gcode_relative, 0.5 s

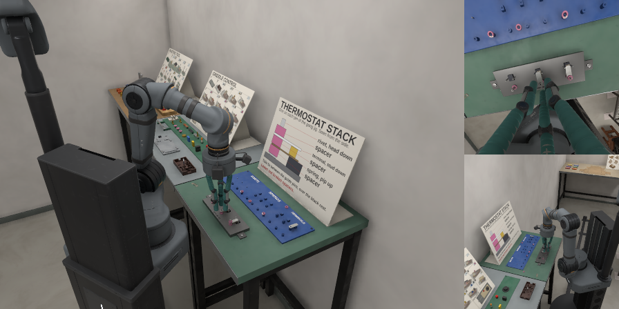R 238 -149 48, 1 0 -100, -5 -100 0, 19. Base. Camera -506 -616 713, 76 43 -48, 49 -87 -1

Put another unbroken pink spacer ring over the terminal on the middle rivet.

G91 G1 X63.8 Y-83.4 Z7.0
